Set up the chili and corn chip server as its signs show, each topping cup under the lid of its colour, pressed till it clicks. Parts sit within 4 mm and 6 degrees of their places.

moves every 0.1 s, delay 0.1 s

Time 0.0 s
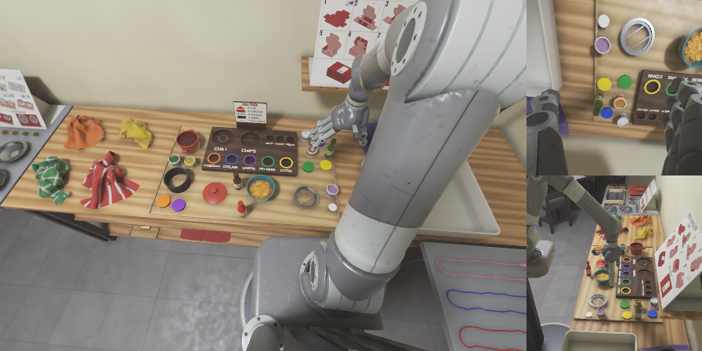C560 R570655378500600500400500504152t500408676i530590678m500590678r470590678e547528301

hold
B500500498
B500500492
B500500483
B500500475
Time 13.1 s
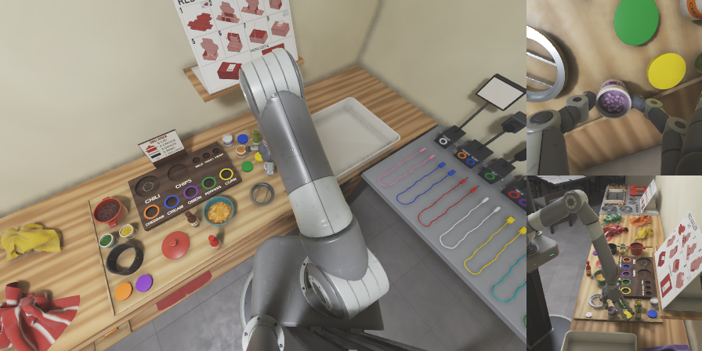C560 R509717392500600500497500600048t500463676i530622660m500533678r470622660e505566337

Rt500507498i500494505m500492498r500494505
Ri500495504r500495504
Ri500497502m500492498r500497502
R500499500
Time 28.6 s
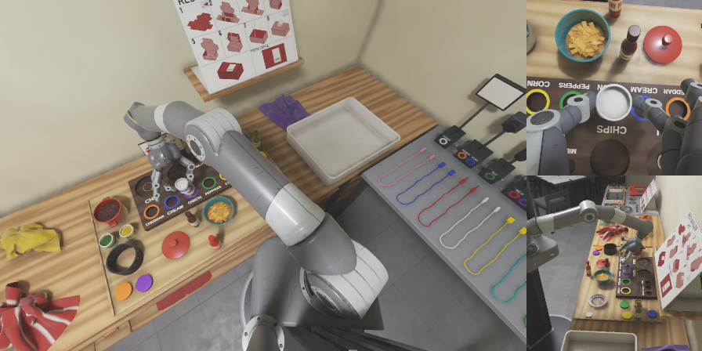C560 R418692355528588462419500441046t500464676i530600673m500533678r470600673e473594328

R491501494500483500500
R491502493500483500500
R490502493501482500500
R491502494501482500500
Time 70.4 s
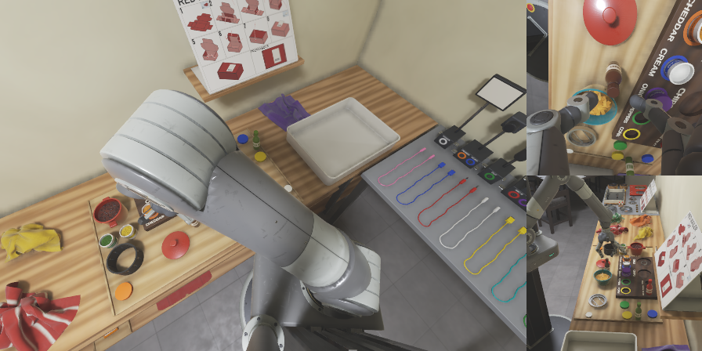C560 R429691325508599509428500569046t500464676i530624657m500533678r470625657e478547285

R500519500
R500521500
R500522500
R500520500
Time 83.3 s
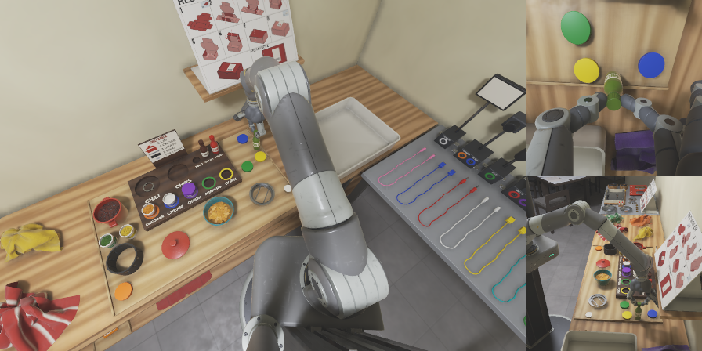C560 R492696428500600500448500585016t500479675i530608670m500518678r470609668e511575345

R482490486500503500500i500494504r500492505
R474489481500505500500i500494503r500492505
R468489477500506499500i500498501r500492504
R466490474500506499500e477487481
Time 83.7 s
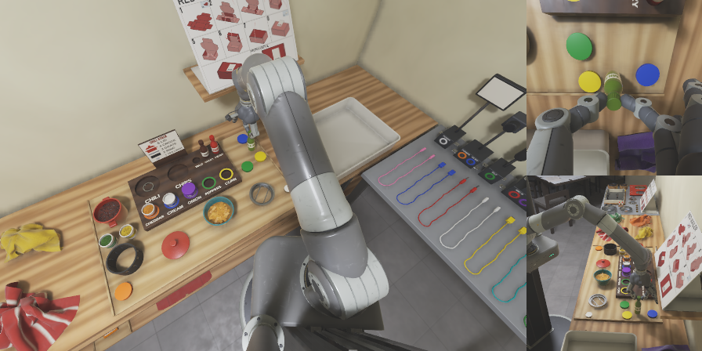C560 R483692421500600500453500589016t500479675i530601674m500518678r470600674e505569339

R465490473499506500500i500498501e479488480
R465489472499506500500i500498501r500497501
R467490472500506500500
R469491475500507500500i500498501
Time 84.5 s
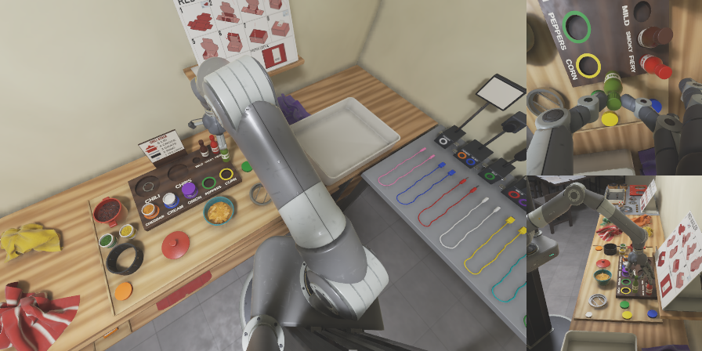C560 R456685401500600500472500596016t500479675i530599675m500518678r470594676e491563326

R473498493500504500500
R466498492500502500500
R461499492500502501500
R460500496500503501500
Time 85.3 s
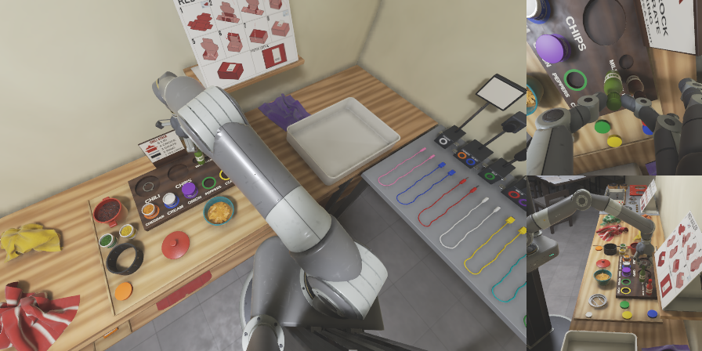C560 R425685399501600499488501599016t500479675i530599675m500518678r470594676e477581325

R485506511501506501500
R491506507500504501500
R495506505
R498504502
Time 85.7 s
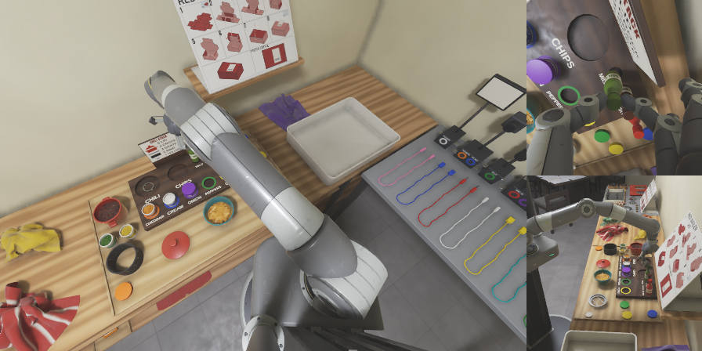C560 R419688404500600499497501600016t500479675i530599675m500518678r470594676e475590328

R500501500501501500500
hold
hold
R501503500501500500500
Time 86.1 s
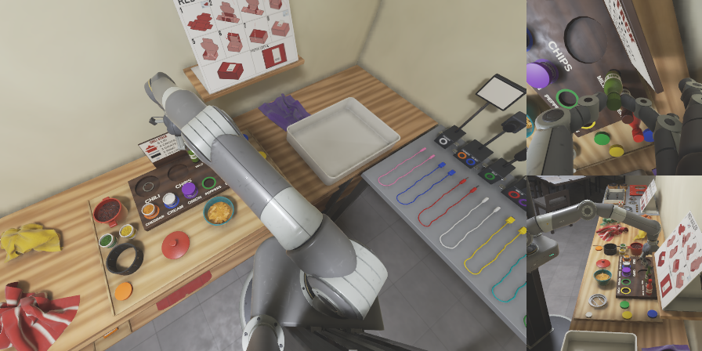C560 R419688404500600500498500600016t500479675i530599675m500518678r470594676e475590328

R500506500502500500500
R500507500
R500508500501500500500
R500508501
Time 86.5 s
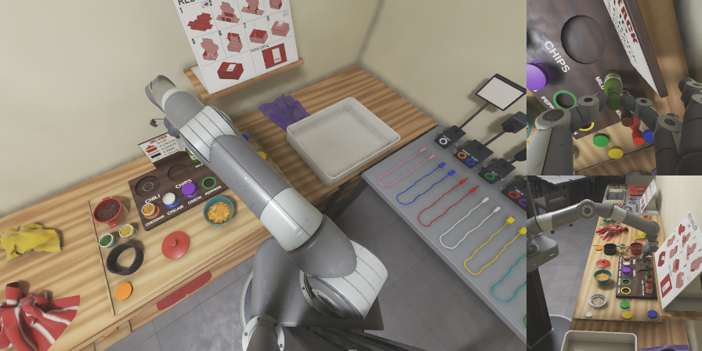C560 R419691404500600502498498600016t500479675i530599675m500518678r470594676e474590327

R500506500
R500504500
R500503500
hold
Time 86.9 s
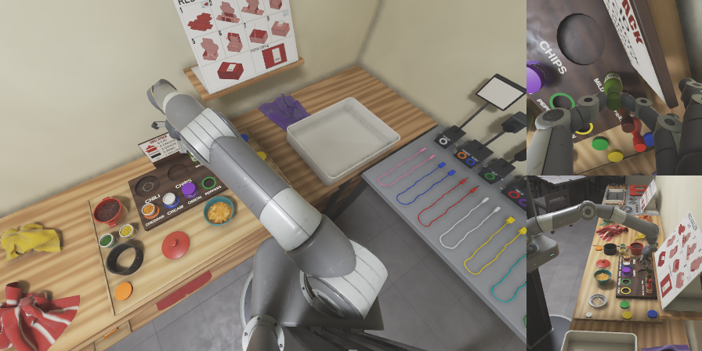C560 R419694404500600503498497600016t500479675i530599675m500518678r470594676e474592328

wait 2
Rt500504499m500494498
Rt500501500m500499500
R501499499t500498500m500501500
Rt500497500m500503500
R500499500t500496500m500504500
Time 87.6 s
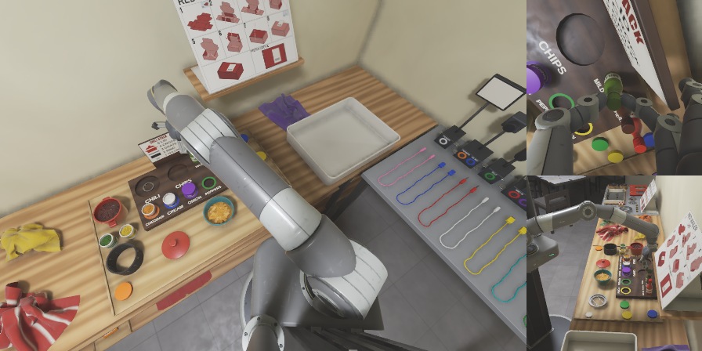C560 R419694404500600503498497600020t500477676i530599675m500520678r470594676e474591328

Rt500493500i500507496m500508500r500509496
Ri500515491r500519490
Ri500516490r500520489
Ri500514490r500517489
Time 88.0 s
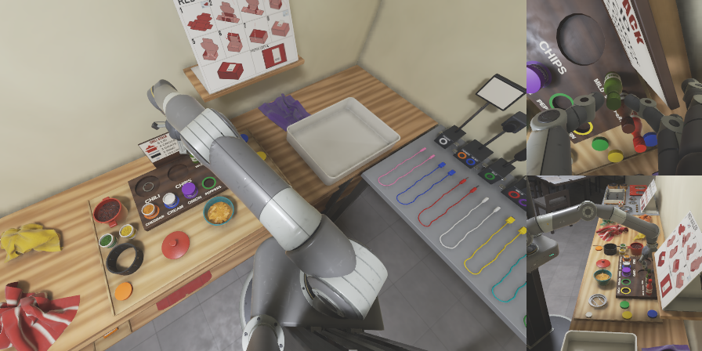C560 R419694404500600503498497600033t500471676i530608670m500527678r470607670e474591328

R501497500i500511491r500513490
R501491500i500510492r500509492
R503486499500501501500t500508500i500507494m500494500r500507494
R506485497500502501500t500510500
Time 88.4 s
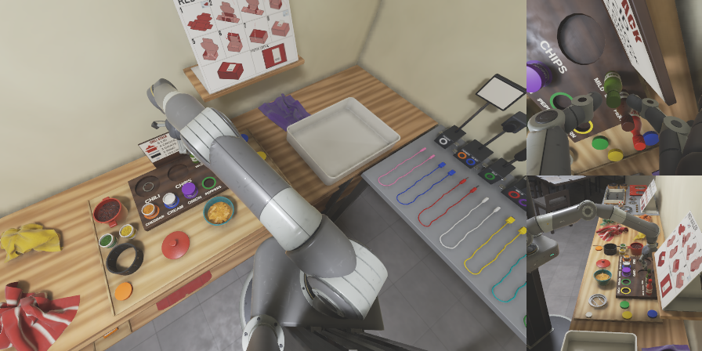C560 R419691404500600503498497600035t500470676i530623659m500528678r470622659e475588327

R512487496500505502500t500505500m500494500
R518490495501508503500t500505500i500502498m500494500
R524494494501510504500t500501500m500498499
R528497493501511505500t500504499i500502498m500494498r500498502
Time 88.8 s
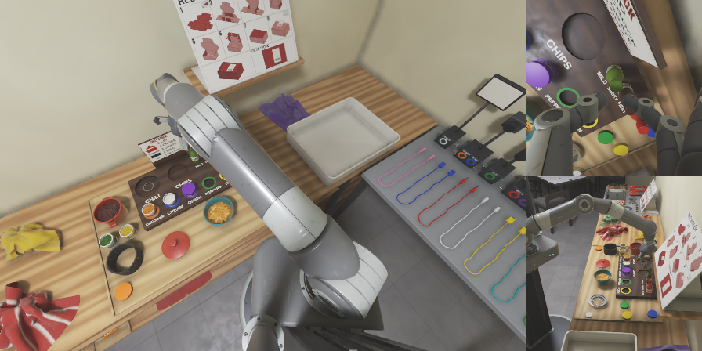C560 R425686402496600504507496600020t500478676i530621660m500521678r470625657e478575324

R531500496501512505500t500501500i500504497m500498500r500499500e512472492
R532504498501512505500t500503499i500502498m500494499r500498501
R531509502501512504500t500501500i500504496m500500501r500501499
R531514506501512504500t500502499i500501499m500498499r500503497
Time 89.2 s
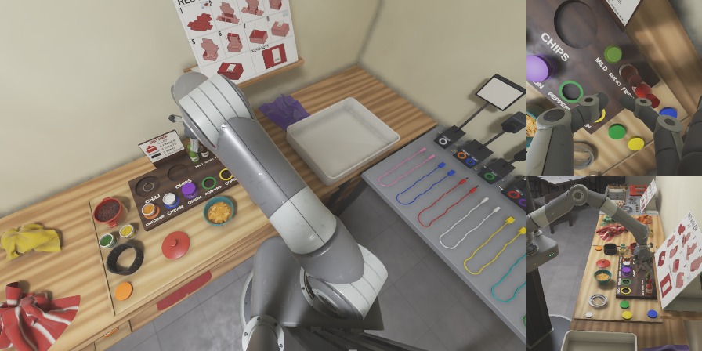C560 R438688401489599507526496597013t500480675i530623659m500516677r470620661e484565322

R529517511501511505500t500500501i500502498m500501501
R526518514501511505500i500501499r500505496
R522517517502512505500r500503497
R516515519503512506500r500505496
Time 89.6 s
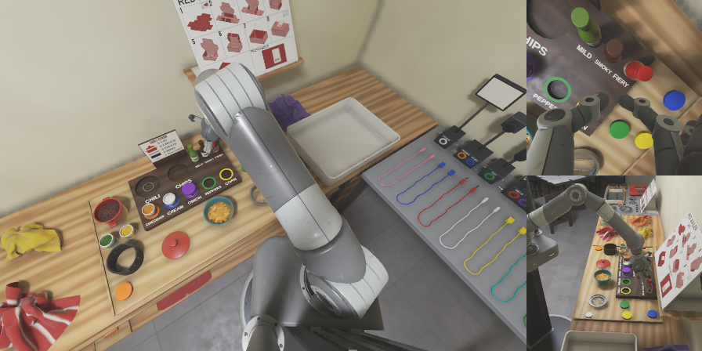C560 R451695406484598512543497590014t500480676i530624657m500517678r470622659e490566327

R513513522504512506500r500502498
R513512527504512506500
R513513530504511506500
R514514531504510505500
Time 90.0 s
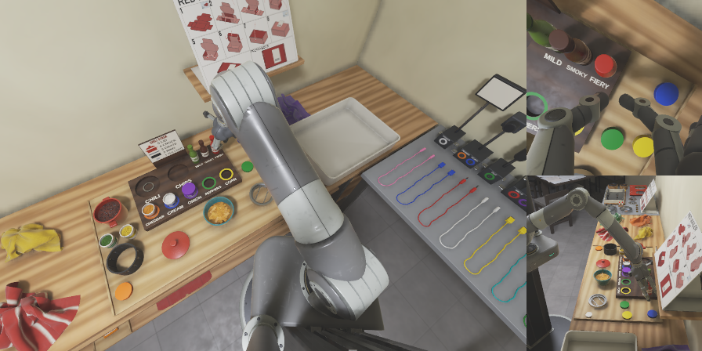C560 R457701418478595520559497580014t500480676i530625657m500517678r470625657e495570334

R516515531504509505500
R516515532503509505500
R516514532503509505500
R514514532504510504500
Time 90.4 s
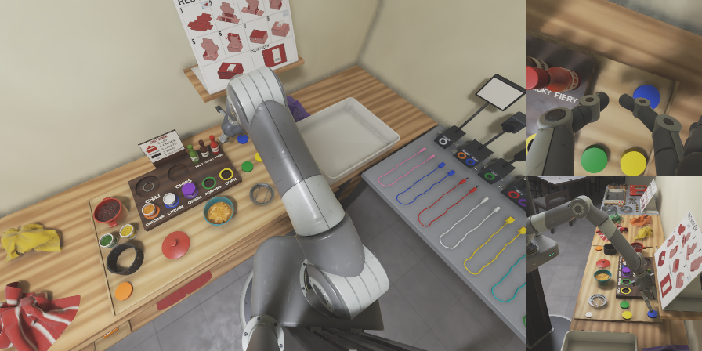C560 R463708432475593528571498571014t500480676i530625657m500517678r470625657e501579342

R512512530504510504500
R509511527503510504500
R508510523503509503500
R505510518503508502500
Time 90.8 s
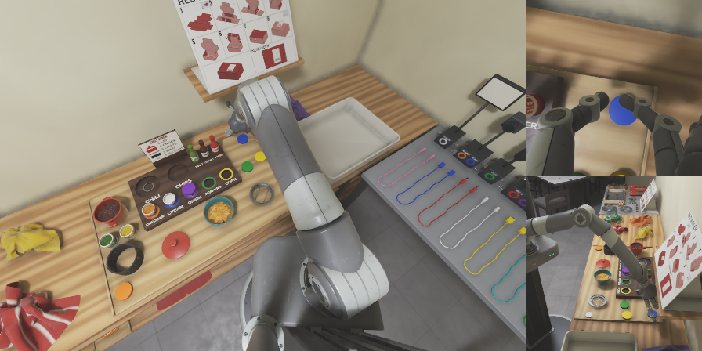C560 R468714445474590536581500559014t500480676i530625657m500517678r470625657e503588347

R503509513502506502500
R501509508501503501500
R501507504501502500500
R500503501501501500500
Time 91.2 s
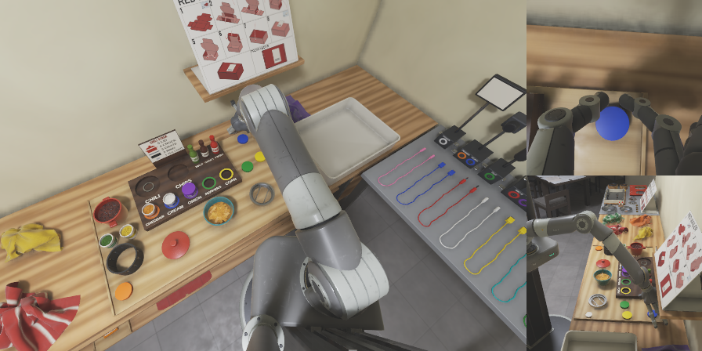C560 R470718450475589539585500553014t500480676i530625657m500517678r470625657e502593349

hold
hold
hold
R500503500
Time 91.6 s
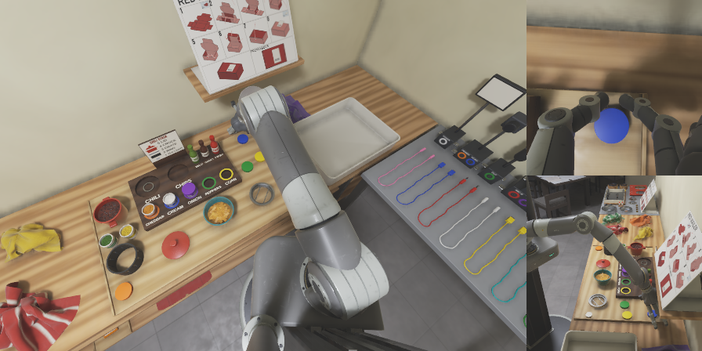C560 R470718450476588540585500552014t500480676i530625657m500517678r470625657e502593349

R500507500
R500509500
R500509500
R500508500
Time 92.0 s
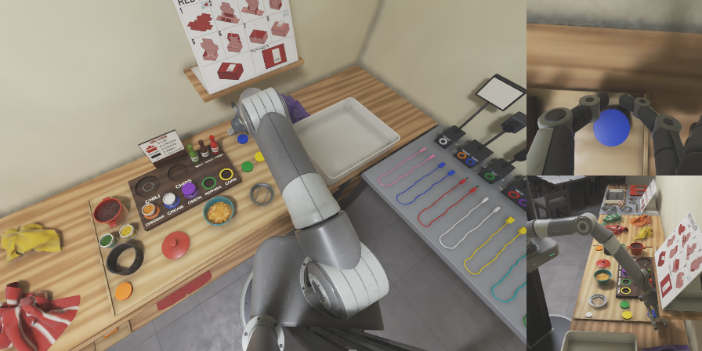C560 R470721450476588540585500552014t500480676i530625657m500517678r470625657e503596349

R501506500
R502502497
R504501494
R507501490
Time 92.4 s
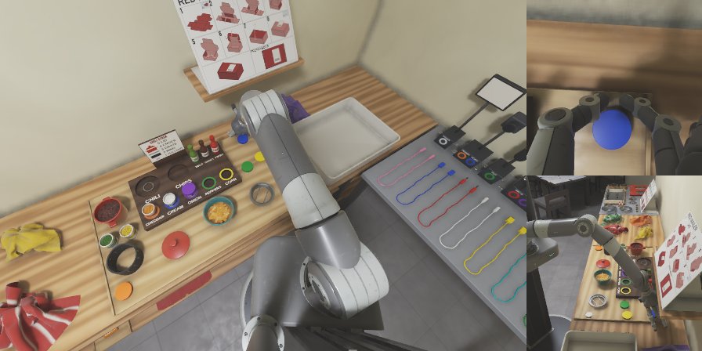C560 R470723450475588540585500552014t500480676i530625657m500517678r470625657e504596350

R508501487
R510501484
R511502482
R512501481t500500499
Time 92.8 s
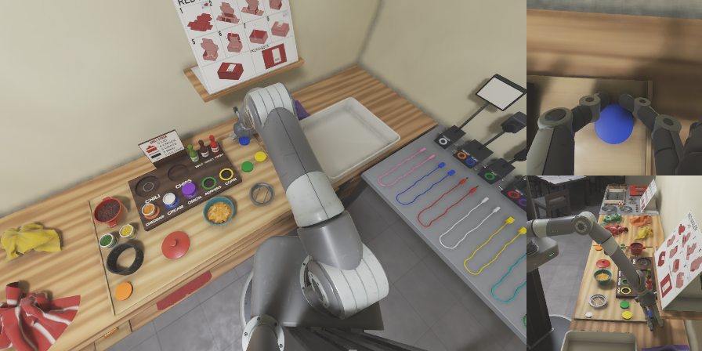C560 R474723444475588541585500552014t500480676i530625657m500517678r470625657e509589350

R512501481
R510501484
R507501487
R506501490
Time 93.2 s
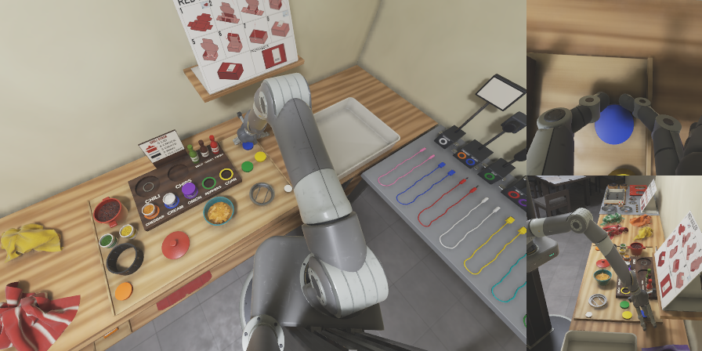C560 R478723436476588541585500552013t500481675i530625657m500517678r470625657e516584351

R505501493t500499501
hold
hold
R500501499
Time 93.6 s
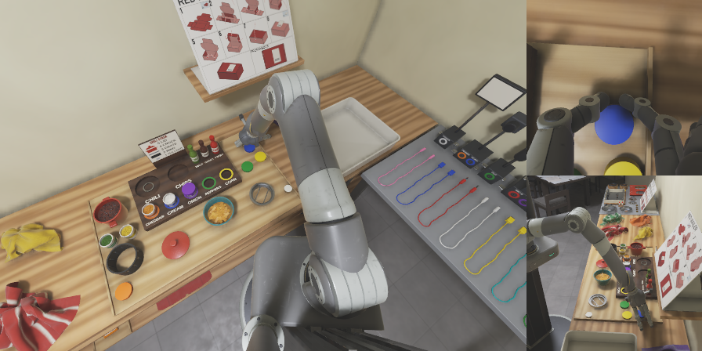C560 R480723434475588540585500552013t500481675i530625657m500517678r470625657e518583351

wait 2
R500499500
R500498500t500498501
R500496500
R500493501500499500500t500496500m500504500
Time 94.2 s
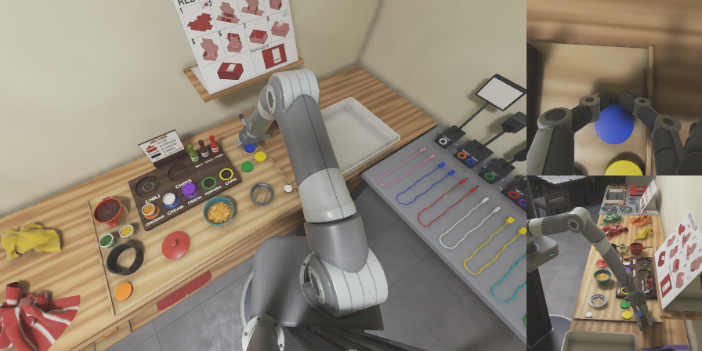C560 R480723434476588540585500552014t500480676i530625657m500517678r470625657e518582350

R500492501499496499500t500488500m500512500
R501492500498492498500t500481500m500520500
R500491500496488498500t500477500m500524500
R501491500495485497500
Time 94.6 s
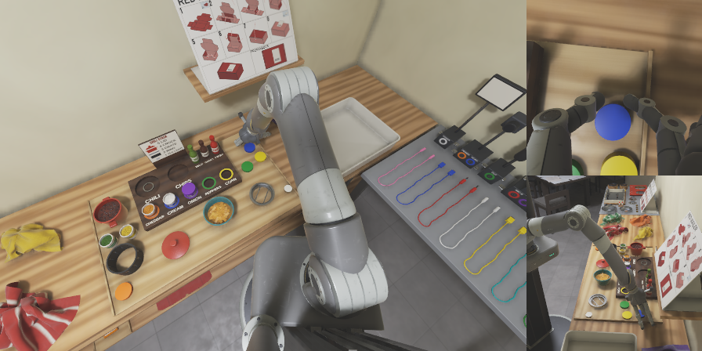C560 R480719434474590536580500560040t500468676i530625657m500531678r470625657e517580349

R502492499496484496500
R503494497496483496500
R504494495496483495500
R505495494496484495500
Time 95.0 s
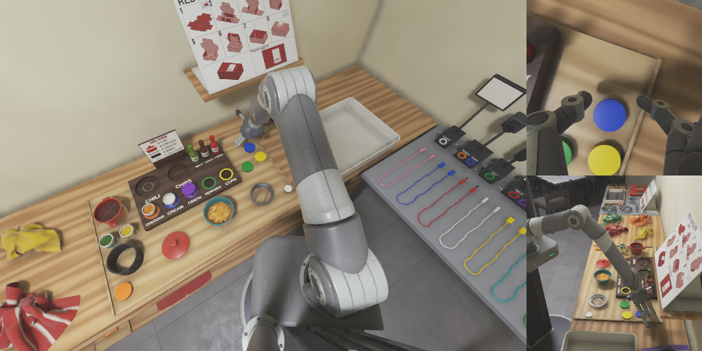C560 R481716432472593523562500578067t500454676i530625657m500544678r470625657e516581349

R504496493497484495500
R504498494497484495500
R504500494497483495500
R503501495497483494500
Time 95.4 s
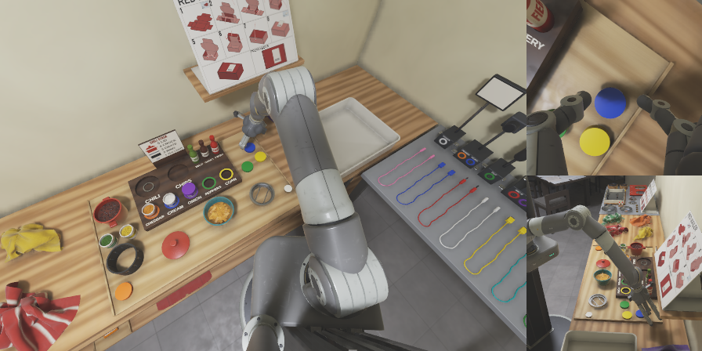C560 R483714429475596512541500591067t500454676i530625657m500544678r470625657e516582350

R502502496498484494500
R501503497499484495500
R501504498499484494500
R501504499499484494500
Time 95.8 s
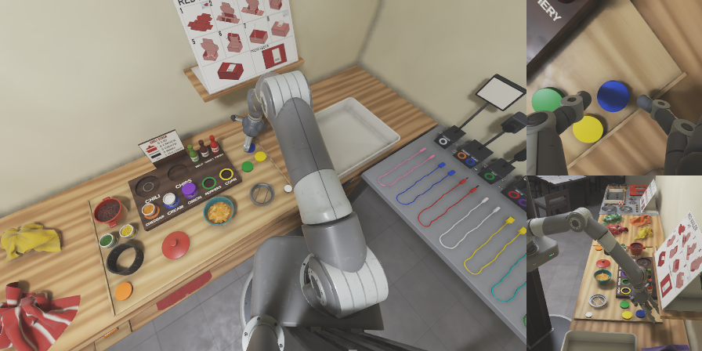C560 R484716427481598503516500599067t500454676i530625657m500544678r470625657e513586351

R499504500499487495500
R499503500500491497500
R500501500500495498500
hold
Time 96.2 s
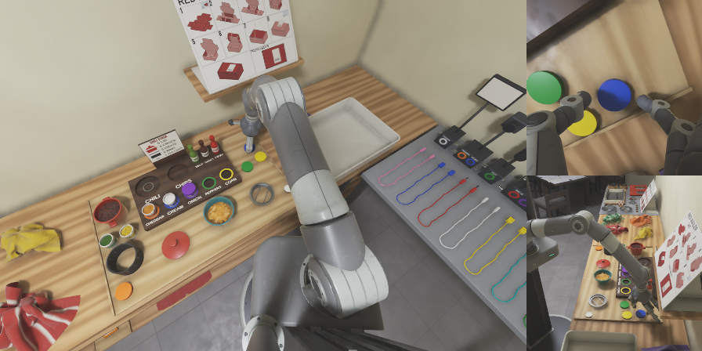C560 R484717427487599500499500600067t500454676i530625657m500544678r470625657e512589351

hold
hold
R501504501
R501508502
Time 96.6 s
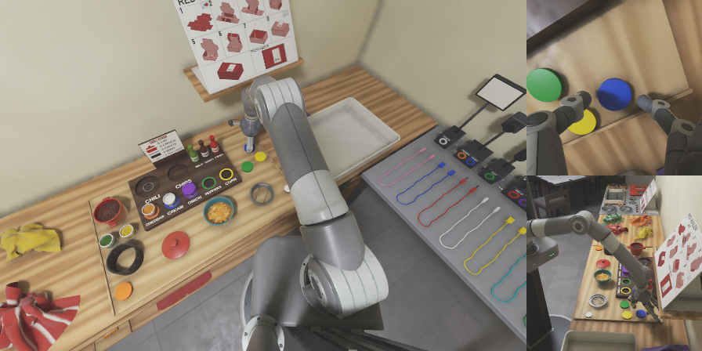C560 R484718427488599500497500600067t500454676i530625657m500544678r470625657e511590351

R501511502
R501511501t500504500m500496500
R500508500t500505500m500495500
R500506499t500505500m500495500
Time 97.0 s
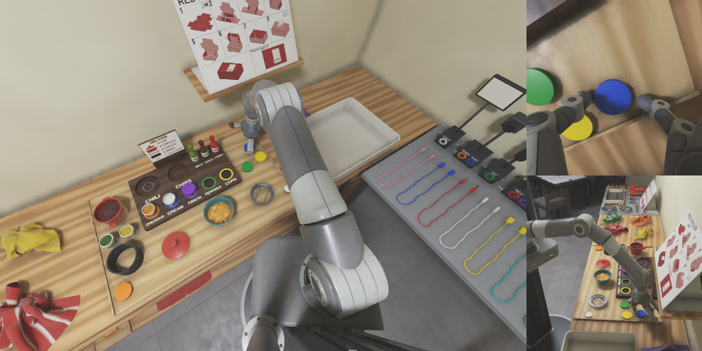C560 R484722428488599499497500600063t500456676i530625657m500542678r470625657e511593352

Rt500505500m500495500
R500501500t500506500m500495500
Rt500506500m500495500
Rt500501500m500495500
